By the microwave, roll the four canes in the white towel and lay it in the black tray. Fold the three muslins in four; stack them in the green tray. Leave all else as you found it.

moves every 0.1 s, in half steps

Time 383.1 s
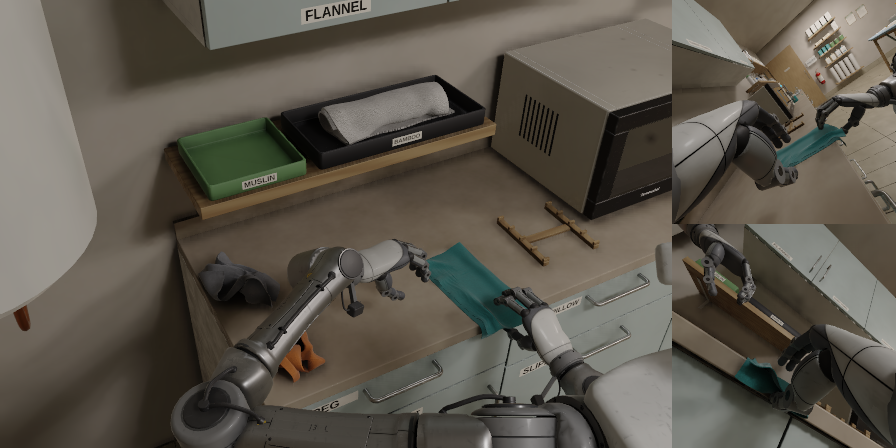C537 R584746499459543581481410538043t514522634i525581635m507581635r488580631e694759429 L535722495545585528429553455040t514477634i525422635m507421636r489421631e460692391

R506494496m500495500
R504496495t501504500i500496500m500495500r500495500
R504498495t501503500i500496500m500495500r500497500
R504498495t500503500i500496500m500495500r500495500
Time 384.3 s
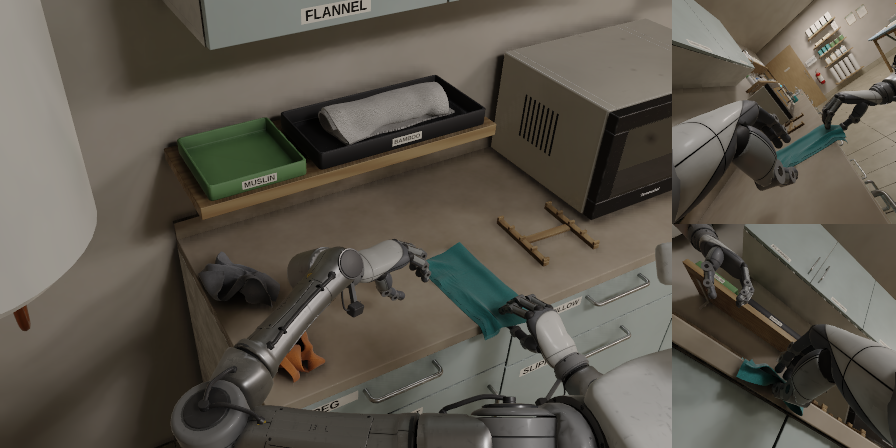C537 R586746496459543581481410538013t516535634i525565635m507562636r488563632e696760428 L535722495545585528429553455040t514477634i525422635m507421636r489421631e460692391

R503498497i500495500m500494500r500494500
Rt501504500i500495500m500494500r500494500
Rt501504500i500495500m500494499r500494500
R503498499i500495500m500494499r500494500
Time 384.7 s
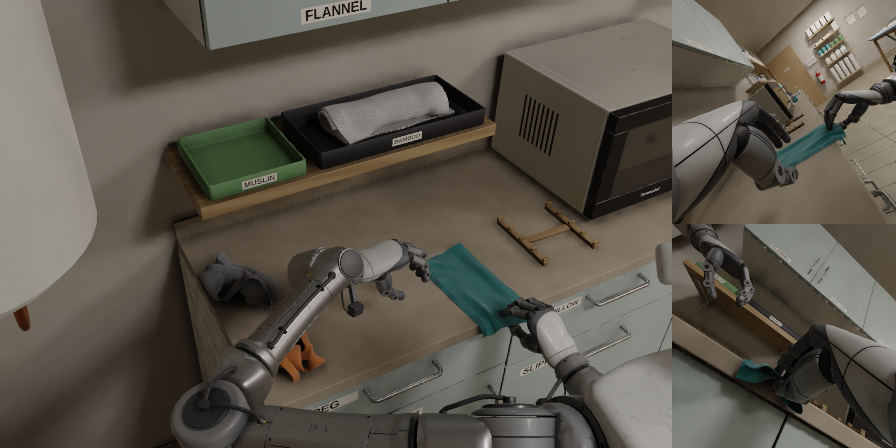C537 R586746496459543581481410538004t517538634i525560635m507556636r488556632e696760427 L535722495545585528429553455040t514477634i525422635m507421636r489421631e460692391

Rt501504500i500495500m500494499
Rt501504500i500495500
Rt501506500i500494499
Rt501504499i499497499m499497499
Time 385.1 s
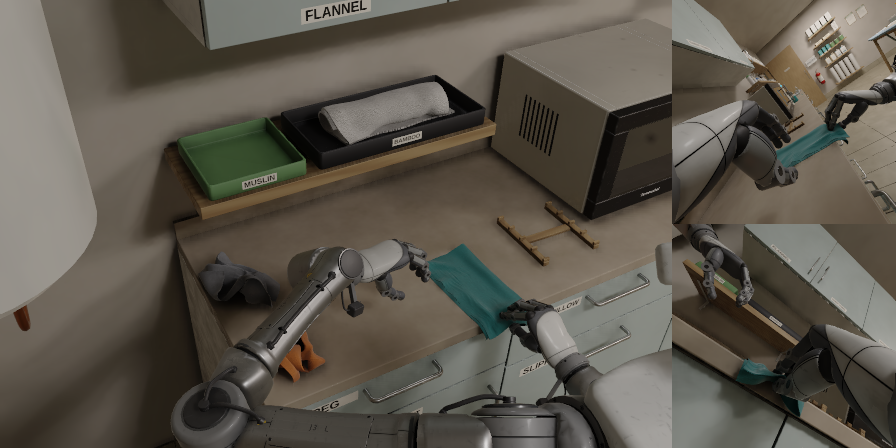C537 R586746496459543581481410538000t516539635i526555636m507554636r488552632e696760427 L535722495545585528429553455040t514477634i525422635m507421636r489421631e460692391

Rt501511497i498494498m499495498
Rt502518494i497490497m499493497
Rt502522492i497488495m499492496
Rt502521492
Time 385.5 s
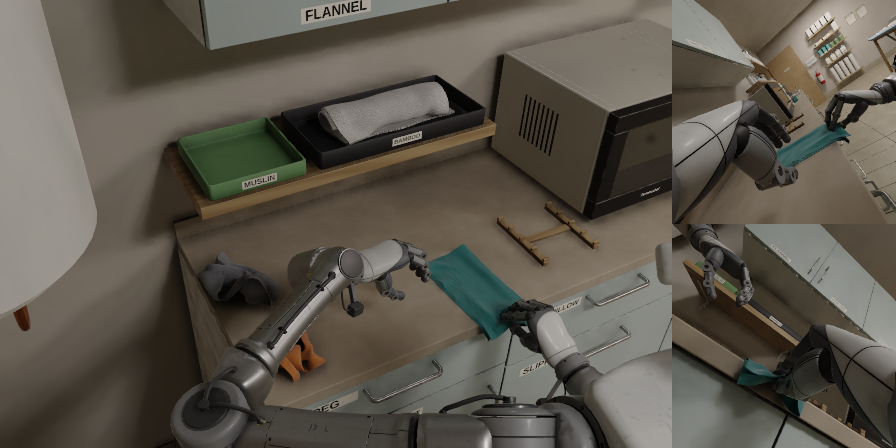C537 R586746496459543581481410538000t517539635i525555636m506553636r488552632e696760427 L535722495545585528429553455040t514477634i525422635m507421636r489421631e460692391

Rt502522492
Rt502521493
Rt502521493
Rt502520493
Rt502520493
Rt502520493
Rt502520493
Rt502520493
R503498499t502520493
R503496499498500499500t502520493e501496509
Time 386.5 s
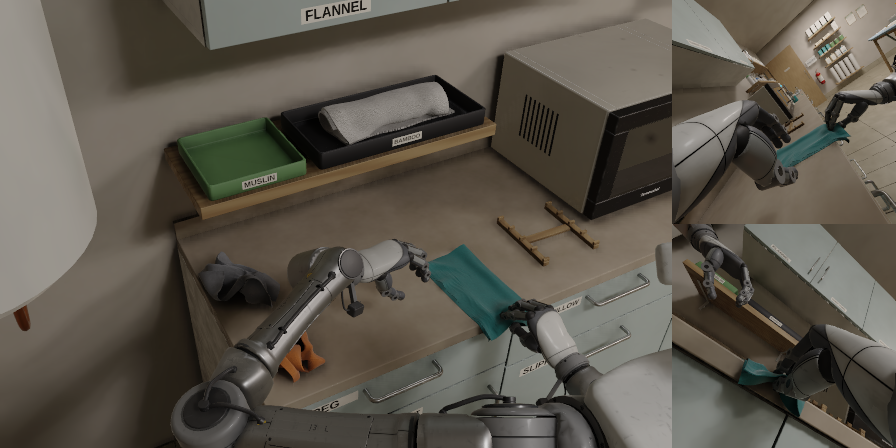C537 R586746496459543581481410538000t517540635i525555636m506553636r488552632e696760427 L535722495545585528429553455040t514477634i525422635m507421636r489421631e460692391

R503490497496500499500t502520493
R503486497492500498500t502520493
R504482495491500495500t502520493
R504478495487500494500t502520493
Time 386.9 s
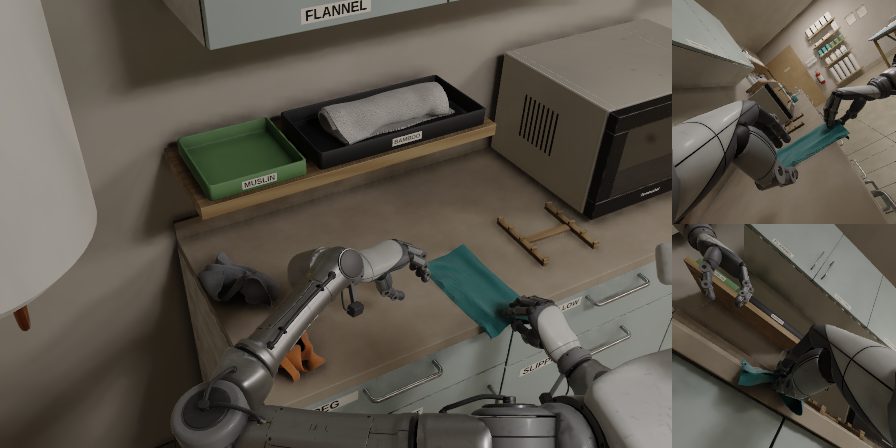C537 R586743496460547579479412542000t517540635i525555636m506553636r488552632e696759428 L535722495545585528429553455040t514477634i525422635m507421636r489421631e460692391

R506474496485500493500t502520493
R504474493485500493500t502520493
R504472493483502493500t502520493
R504472493484502491500t502520493
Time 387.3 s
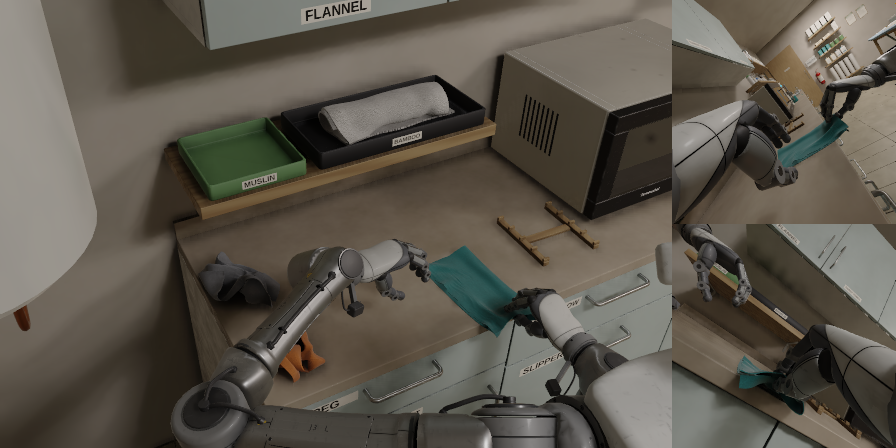C537 R587738494464559572474420553000t517540635i525555636m506553636r488552632e694760430 L535722495545585528429553455040t514477634i525422635m507421636r489421631e460692391

R504472493484500491500t502520493
R504474493483500493500t502520493
R504474495483500493500t502520493
R504476495483500493500t502520493
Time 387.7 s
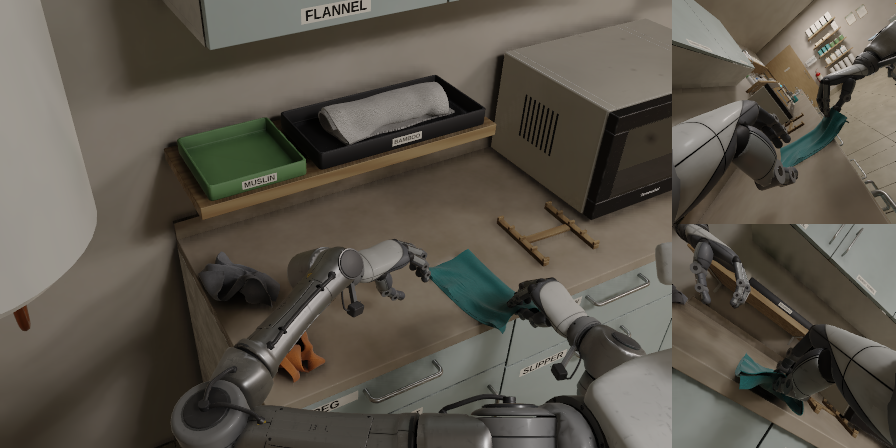C537 R588734493467568565469427561000t517540635i525555636m505553636r488552632e690758434 L535722495545585528429553455040t514477634i525422635m507421636r489421631e460692391

R504476493484500491500t502520493
R504474493482500490500t502520493
R504472493480500489500t502520493
R504472493478502489500t502520493
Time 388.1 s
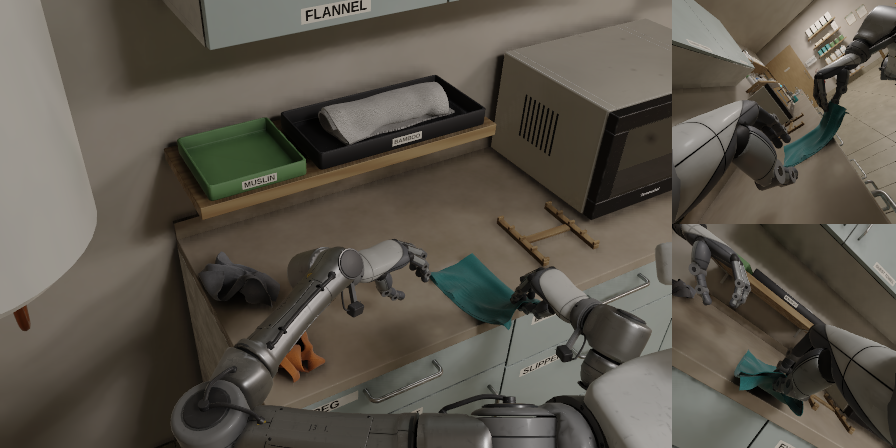C537 R589729492473580554464440571000t517540635i525555636m505553636r488552632e684756441 L535722495545585528429553455040t514477634i525422635m507421636r489421631e460692391

R504470493478502489500t502520493
R504470493478500489500t502520493
R504470493478500489500t502520493
R506472494478500489500t502520493
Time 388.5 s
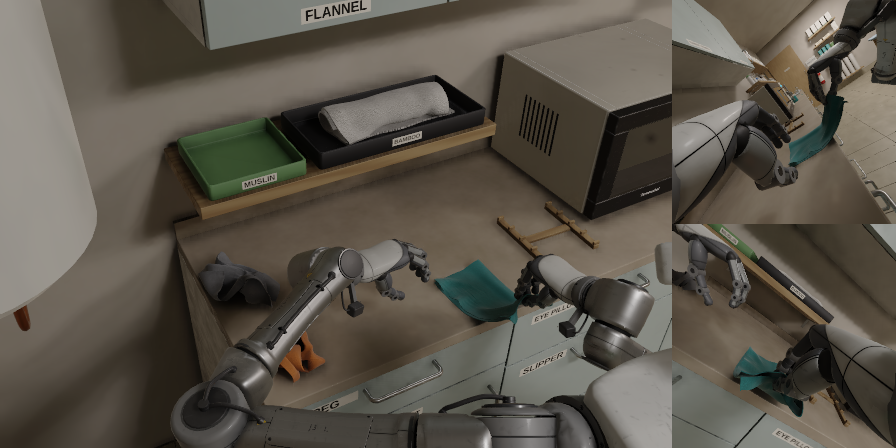C537 R589724490479589541460455579000t517540635i525555636m505553636r488552632e674753449 L535722495545585528429553455040t514477634i525422635m507421636r489421631e460692391

R505472491478500489500t502520493e454472540
R504474493480500489500t502520493e456472538
R504476495482500490500t502520493e460472533
R504480495483502493500t502520493e467474531
